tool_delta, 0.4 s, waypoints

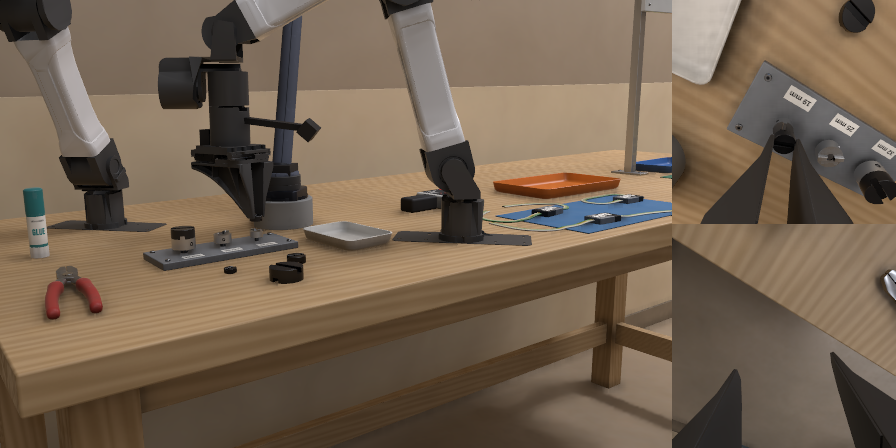R -481 94 792, 2 100 0, 98 -1 -20, 75. L -118 165 938, -1 100 -1, -58 -1 -81, 18. Camera 221, 0 20 98, 100 2 0

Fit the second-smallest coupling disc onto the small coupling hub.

R500500500 L499500503501501501490
